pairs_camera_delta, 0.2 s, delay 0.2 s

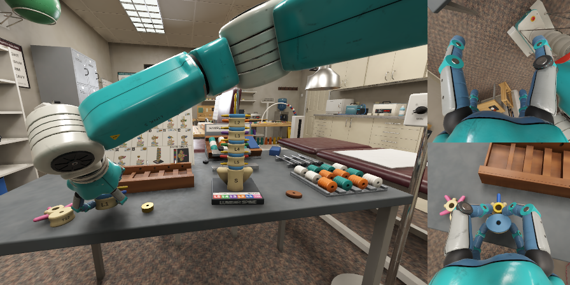R -251 112 377, -29 54 79, 84 55 -7, 44, tips 0 -22 120, 16 0 119, 0 36 123, -36 0 123. L -358 -68 31, 0 98 19, 89 -9 44, 126, tips 0 73 123, 73 0 123, 0 -73 123, -73 0 123. Base. Head -27 11. Camera 247, 0 -98 -19

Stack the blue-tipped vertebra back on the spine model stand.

R: position x=+26 y=-86 z=-8 rotation rx=+0.4 ry=+3.2 rz=+0.6 grip=-15 thumb thumb_x=+0 thumb_y=-1 thumb_z=+0 index index_x=+0 index_y=+0 index_z=+0 middle middle_x=+0 middle_y=-15 middle_z=-4 ring ring_x=+15 ring_y=+0 ring_z=-4 | L: position x=+0 y=+0 z=+0 rotation rx=+0.1 ry=+0.0 rz=+0.0 | base forward=+0 left=+0 turn_left=+0.0 | head pan=+0.0 tilt=+0.1
